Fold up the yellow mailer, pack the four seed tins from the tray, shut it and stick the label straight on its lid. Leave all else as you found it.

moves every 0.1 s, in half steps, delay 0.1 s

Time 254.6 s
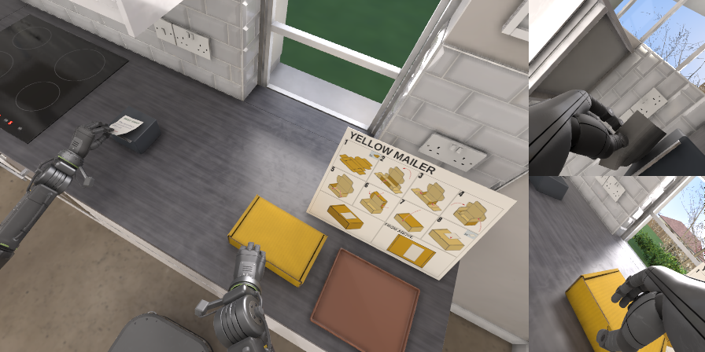C561 R494679286503598517502482598042t513513604i517567605m503568605r490569602l477570592e522639186 L389682388542547577478588458000t514461603i518454605m501456605r490462600l477459592e335682277

R458454479492454501500 L518424486498500501500t503471483r500501500l500501500
R458454479489454500500t500499500 L526434449496500502500
R457456477489452500500 L532456409495498502500e452492466
R460458478492454501500 L534474384495498502500e464504444
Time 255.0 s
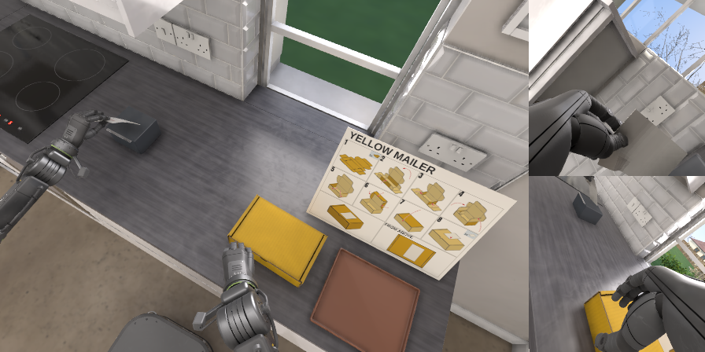C561 R487672283499599512476488596044t513511604i517568606m503568605r490568602l477570592e524634187 L392670384541549577477587457000t513461603i518454605m501456605r490462600l477460592e327678278

R471470484495468502500 L535488371495498502500e476512430
L536494368495498502500e486516423
R495494498500494500500 L538496367495496502500i498522488m503512493r500501500l500499500e494518422
R497498499500498500500 L538496367495496502500e503518418
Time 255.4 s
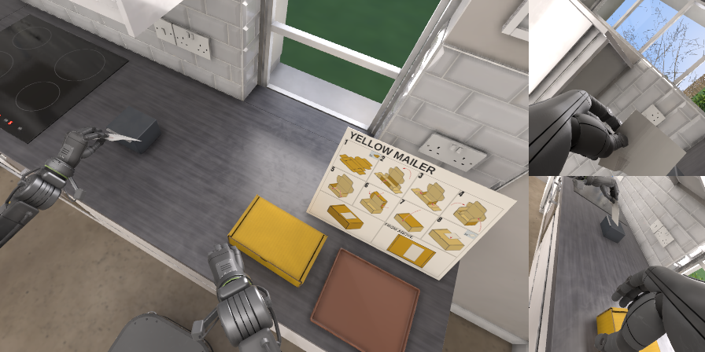C561 R483667281496600508459491591044t513511604i517568606m503568605r490568602l477570592e525633189 L398668363539552576476585453000t513461604i518454605m501456605r490462600l477460592e323680265

L537496366495496502500
L534494374495498504500t501472483m499510494r501502500
L524496411496498502500
L512498453
